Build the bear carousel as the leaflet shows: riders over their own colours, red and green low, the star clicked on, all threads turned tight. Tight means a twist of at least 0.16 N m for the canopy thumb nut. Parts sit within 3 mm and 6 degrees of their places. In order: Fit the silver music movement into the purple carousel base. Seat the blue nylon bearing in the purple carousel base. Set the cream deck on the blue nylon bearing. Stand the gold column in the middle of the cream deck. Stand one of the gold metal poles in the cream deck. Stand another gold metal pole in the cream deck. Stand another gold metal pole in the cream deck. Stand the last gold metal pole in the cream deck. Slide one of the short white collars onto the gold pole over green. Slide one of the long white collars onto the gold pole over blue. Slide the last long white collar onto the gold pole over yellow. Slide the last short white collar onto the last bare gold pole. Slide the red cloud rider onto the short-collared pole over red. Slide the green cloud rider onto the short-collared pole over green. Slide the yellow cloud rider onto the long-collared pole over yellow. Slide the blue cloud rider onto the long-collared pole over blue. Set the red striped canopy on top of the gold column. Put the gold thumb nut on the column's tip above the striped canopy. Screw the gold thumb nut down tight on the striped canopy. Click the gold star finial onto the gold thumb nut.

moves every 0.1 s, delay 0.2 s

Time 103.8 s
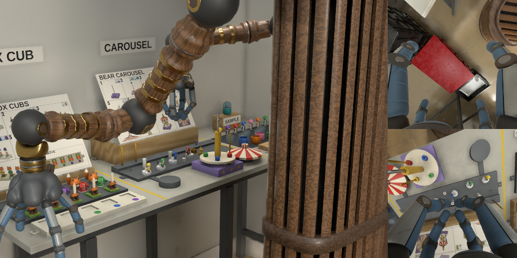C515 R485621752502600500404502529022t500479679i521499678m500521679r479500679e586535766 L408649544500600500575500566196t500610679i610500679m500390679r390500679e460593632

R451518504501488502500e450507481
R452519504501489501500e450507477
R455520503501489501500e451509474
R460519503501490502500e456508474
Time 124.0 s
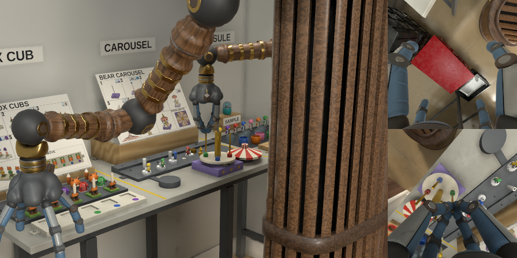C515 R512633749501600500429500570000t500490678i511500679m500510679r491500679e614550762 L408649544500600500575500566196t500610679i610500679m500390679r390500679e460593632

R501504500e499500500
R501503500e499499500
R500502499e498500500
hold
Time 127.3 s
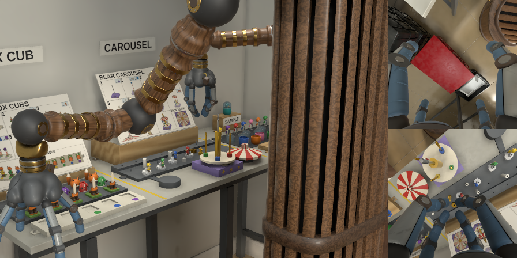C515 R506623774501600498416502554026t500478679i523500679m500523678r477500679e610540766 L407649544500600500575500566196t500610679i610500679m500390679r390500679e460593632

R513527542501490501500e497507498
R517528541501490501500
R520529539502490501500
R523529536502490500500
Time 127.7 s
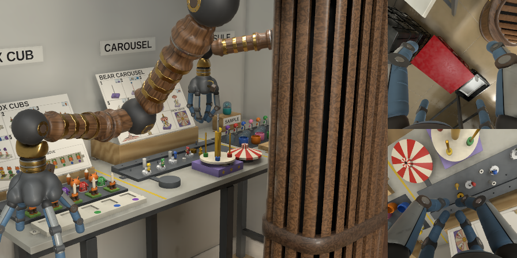C515 R510634794501600498408501540026t500478679i523500679m500523678r477500679e608541766 L408649544500600500575500566196t500610679i610500679m500390679r390500679e460593632

R525528533502491500500e500509497
R525527528501492500500e500510496
R521522519501495500500e500510496
R515517511501498500500e499507497
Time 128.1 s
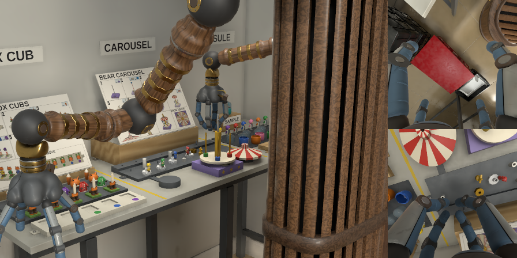C515 R520647810500600499404501526026t500478679i523500679m500523678r477500679e609545765 L408649544500600500575500566196t500610679i610500679m500390679r390500679e460593632

R508509505
R503502501501500500500
hold
hold
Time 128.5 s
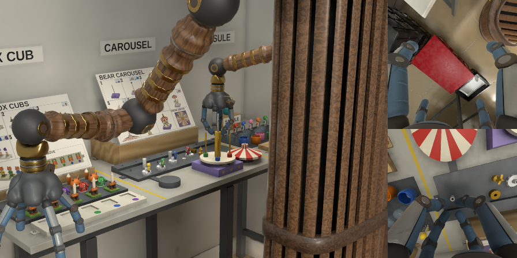C515 R525653815500600499403501523026t500478679i523500679m500523678r477500679e610548763 L408649544500600500575500566196t500610679i610500679m500390679r390500679e460593632

hold
hold
R500515498
R500529498501500501500
R499529498
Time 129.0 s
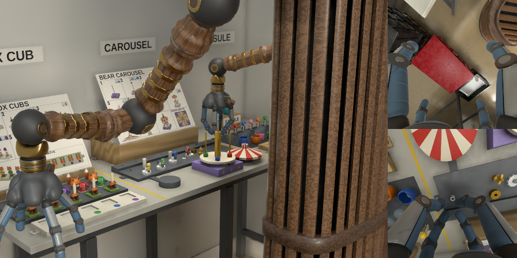C515 R525653815500600500403500523026t500478679i523500679m500523678r477500679e610548763 L408649544500600500575500566196t500610679i610500679m500390679r390500679e460593632

R500521499
R500513499
R501507498
R501502499
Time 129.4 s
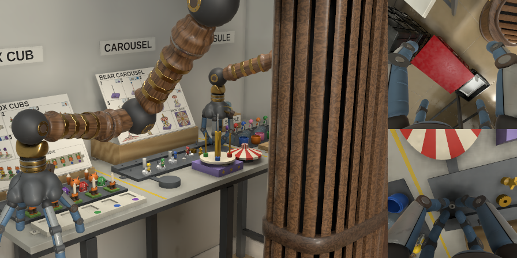C515 R525665815500600500403500523026t500478679i523500679m500523678r477500679e606555761 L408649544500600500575500566196t500610679i610500679m500390679r390500679e460593632

hold
Rt500503500i497500500m500498500r502500500
Rt500505500i495500500m500496500r504500500
Rt500505500
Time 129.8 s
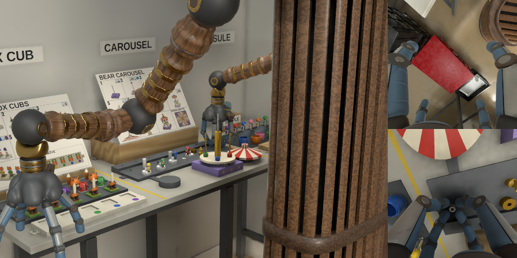C515 R525667815500600500403500523026t500478679i523500679m500523678r477500679e606556760 L408649544500600500575500566196t500610679i610500679m500390679r390500679e460593632

Rt500505500i495500500m500496500r505500500
Rt500505500i495500500m500495500r505500500
Rt500505500i495500500r505500500
Rt500505500i495500500m500495500r505500500
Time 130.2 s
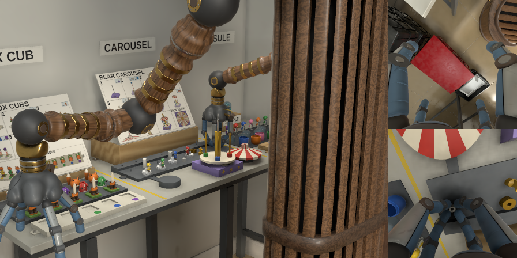C515 R525667815500600500403500523015t500484679i518500679m500519679r482500679e606556760 L408649544500600500575500566196t500610679i610500679m500390679r390500679e460593632

Rt500500499i499500500m499500500r505500500
Rt500504498i494500497m500494497r505500497
Rt500508495i489500493m500488493r511500493
Rt500511494i484500490m500484491r515500490
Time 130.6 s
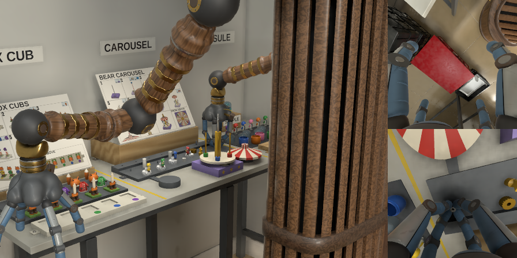C515 R525666815500600500403499523012t500486679i515500680m500517680r485500680e606556760 L408649544500600500575500566196t500610679i610500679m500390679r390500679e460593632

Rr514500491
hold
hold
R500487498e500492504
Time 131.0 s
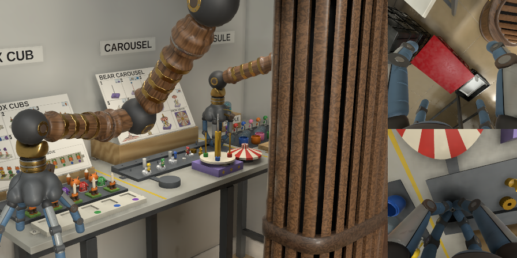C515 R525667815500600500403500523009t500488679i514500679m500516679r486500678e606556760 L408649544500600500575500566196t500610679i610500679m500390679r390500679e460593632

R500474495e507485506
R498465486500502500500e512484506
R496461475500504500500e514484506
R494460466500505500500e514485505
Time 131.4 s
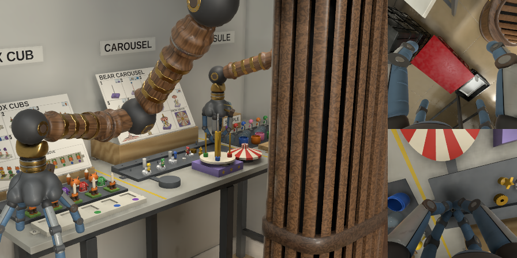C515 R525661814499600501403499523009t500488678i514500679m500516679r486500678e609553762 L408649544500600500575500566196t500610679i610500679m500390679r390500679e460593632

R493461461499505500500e512487504
R492464458498505500500e508489503
R491466457499506499500e504489503
R491468455499506499500e501490503
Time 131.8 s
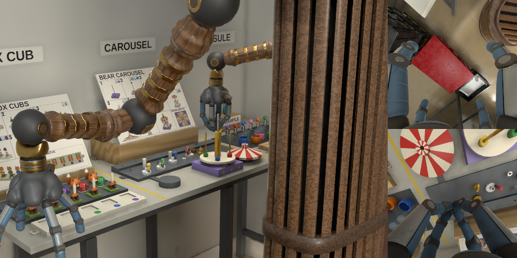C515 R522642798499600501405499531009t500488678i514500679m500516679r486500678e617546764 L408649544500600500575500566196t500610679i610500679m500390679r390500679e460593632

R491469454499506500500
R491470454499506500500
R491471453498505500500
R490473452498505500500e490495503
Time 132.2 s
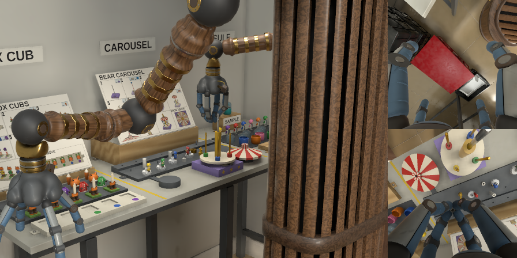C515 R518628779499600502408499539009t500488678i514500679m500516679r486500678e621541765 L408649544500600500575500566196t500610679i610500679m500390679r390500679e460593632

R490476452499506499500e487496503
R491483456499505499500e486500502
R493491462499504500500e487503501
R495502474
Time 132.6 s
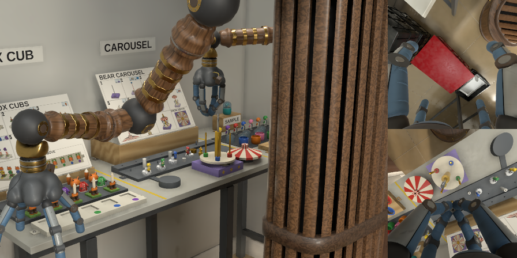C515 R514617758499600501412499547009t500488678i514500679m500516679r486500678e619539766 L408649544500600500575500566196t500610679i610500679m500390679r390500679e460592632

R497509485
R499508493
hold
hold
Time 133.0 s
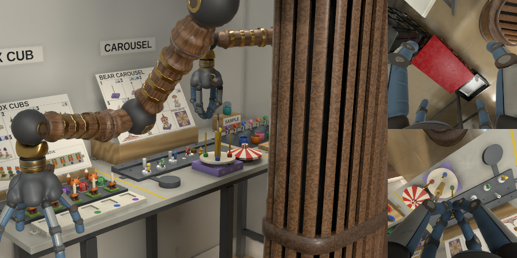C515 R511619749500600501413499549009t500488678i514500679m500516679r486500678e615541766 L408649544500600500575500566196t500610679i610500679m500390679r390500679e460593632

hold
R502509499
R502520499
R502524499499501500500
R503522500e498508497
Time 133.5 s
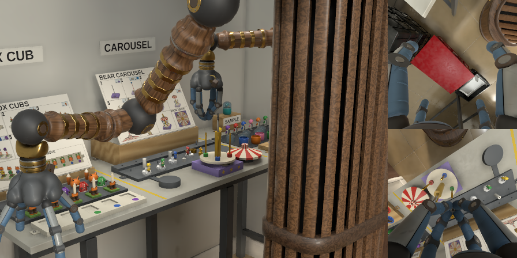C515 R512621749500600500413499549009t500488678i514500679m500516679r486500678e615543765 L408649544500600500575500566196t500610679i610500679m500390679r390500679e460593632

R502516499500500500500e497505498
R501509499
R501506499
R501504499
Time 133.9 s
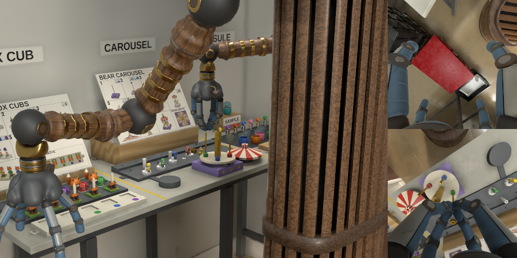C515 R512630749500600499413500550009t500488678i514500679m500516679r486500678e615547764 L408649544500600500575500566196t500610679i610500679m500390679r390500679e460593632

R501504499
R501505499
hold
hold
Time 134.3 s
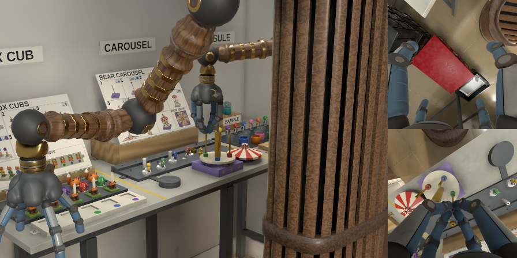C515 R512633749500600500413500550009t500488678i514500679m500516679r486500678e615548763 L408649544500600500575500566196t500610679i610500679m500390679r390500679e460593632

hold
R500508498i486501492m501485491r513499493
R500518497500500499500
R500525498500500495500
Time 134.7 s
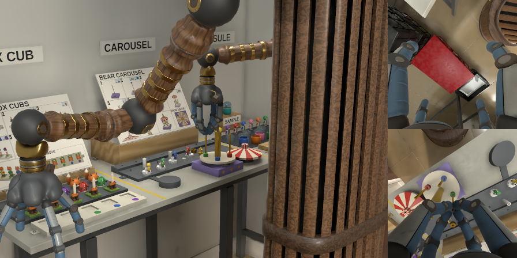C515 R512634748500600500413500550009t500488678i514500679m500516679r486500678e615549763 L408649544500600500575500566196t500610679i610500679m500390679r390500679e460593632

R499528500500500491500
R499528499500500493500e476507498
R500525499e488508497
R501517500e495507497
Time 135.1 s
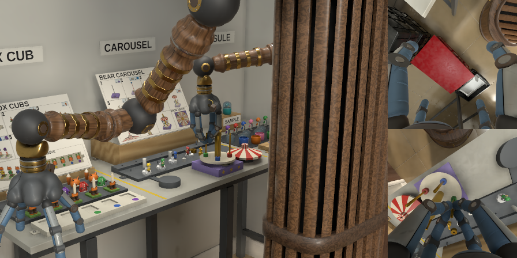C515 R512644748507600499413507550008t500487679i514500679m500515678r486500678e608553761 L408649544500600500575500566196t500610679i610500679m500390679r390500679e460593632

R502509499t500507496i489500494m500489494r510500495
R502503499t500502499i496500498m500496498r503500498
Rt500499500i501500500m500501500r499500500
Rt500499500i501500500m500501500r499500500
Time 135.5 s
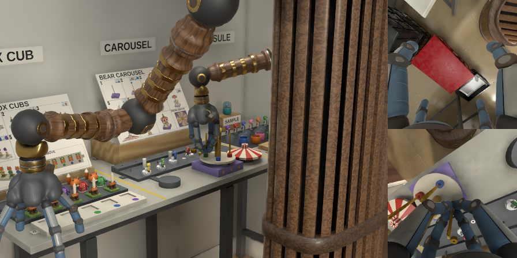C515 R512653748510600499414509550009t500487679i514500679m500515678r486500678e605556760 L408649544500600500575500566196t500610679i610500679m500390679r390500679e460593632

Rt500498500i502500500m500502500r498500500
Rt500498500i502500500m500502500r498500500
Rt500497499i503500499m500503499r497500499
Rt500497500r498500500
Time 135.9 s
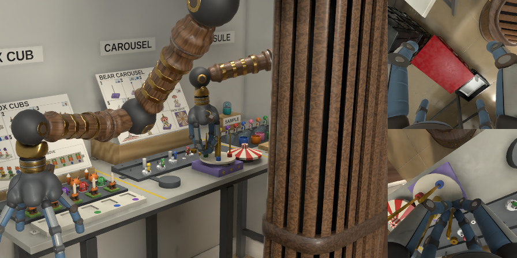C515 R512653748509600499414509550013t500485679i516500679m500518679r484500679e606556760 L407649544500600500575500566196t500610679i610500679m500390679r390500679e460593632

Rt500497500i502500500m500501500
Rm500499501
Rm500499501
hold
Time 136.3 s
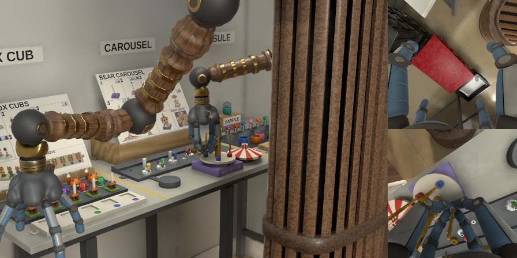C515 R512653748509600499414509550018t500482679i518500678m500520678r481500678e606556760 L408649544500600500575500566196t500610679i610500679m500390679r390500679e460593632

hold
R501488499
R501476499
R501465500
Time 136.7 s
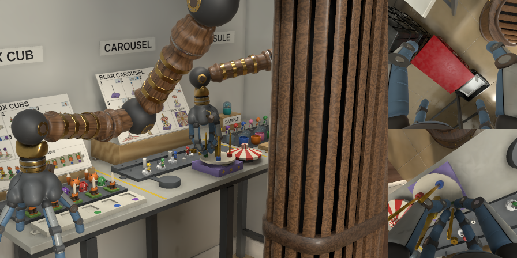C515 R512653748509600499414509550018t500481679i519500679m500519679r481500679e606556760 L408649544500600500575500566196t500610679i610500679m500390679r390500679e460593632

R500460500t500497500i503500500m500503500r497500500e499481508
R500462499t500496500i504500500m500504500r496500500e498481508
R498469499e496485506
R490482499499498499500
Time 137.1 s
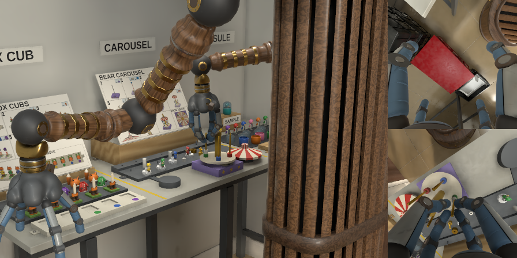C515 R512641748509600500414508550019t500481679i519500679m500519679r481500679e607550763 L408649544500600500575500566196t500610679i610500679m500390679r390500679e460593632

R480493498499495500500
R469502497500491501500
R460507498500487502500
R454511497500484502500e455501495
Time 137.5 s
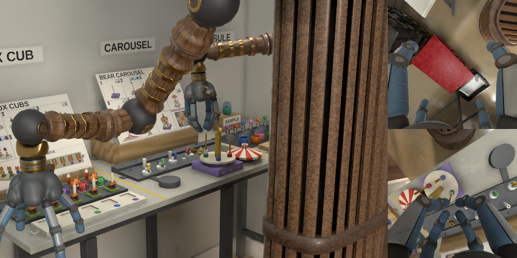C515 R507630748509600499412509546026t500477679i523500679m500523679r477500679e603546765 L408649544500600500575500566196t500610679i610500679m500390679r390500679e460593632

R453514497500484503500e454500493
R452516497500484504500e456502491
R453517497500483504500
R454517497500483503500
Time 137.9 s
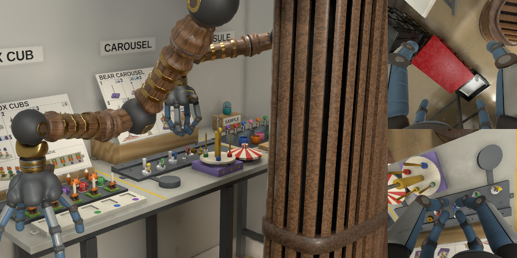C515 R487635747507600500404507526026t500477679i523500679m500523679r477500679e584546763 L407649544500600500575500566196t500610679i610500679m500390679r390500679e460592632

R454517498500483504500
R457518498500484504500
R462519498500486503500e463503481
R471517499500490503500e470504483
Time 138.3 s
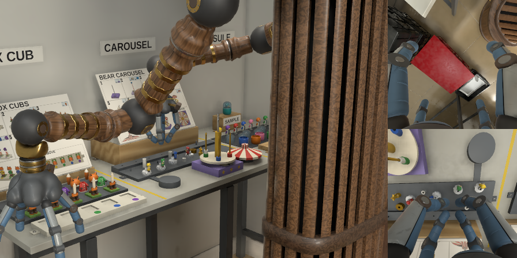C515 R466643746503600500400503500026t500477679i523500679m500523679r477500679e565548756 L407649544500600500575500566196t500610679i610500679m500390679r390500679e460593632

R482513500501495502500
R493507500501498502500
hold
hold
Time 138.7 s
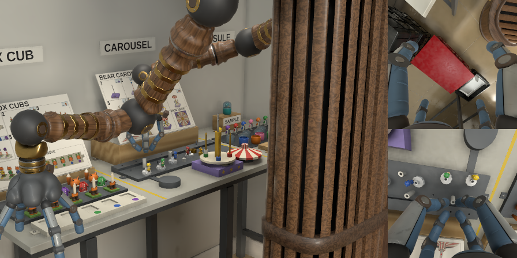C515 R452651745502600499401502485026t500477679i523500679m500523679r477500679e552550749 L407649544500600500575500566196t500610679i610500679m500390679r390500679e460593632

hold
R501512500
R501524500
R502526500
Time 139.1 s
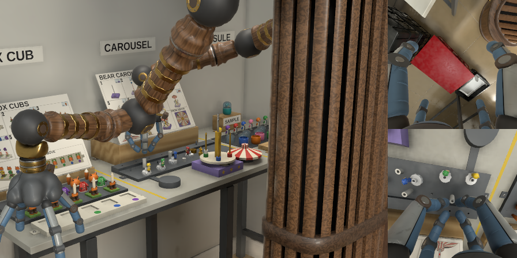C515 R452651745500600500401500484026t500477679i523500679m500523679r477500679e552550749 L408649544500600500575500566196t500610679i610500679m500390679r390500679e460593632

R502520500501500501500
R502514500
R501507500
R501502500
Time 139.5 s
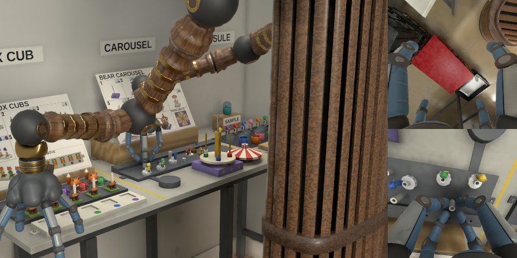C515 R452661746500600500401500484026t500477679i523500679m500523679r477500679e551556745 L407649544500600500575500566196t500610679i610500679m500390679r390500679e460593632

hold
hold
Rt500505500i495500500m500495500r505500500
hold
Rt500505500i495500500m500495500r505500500
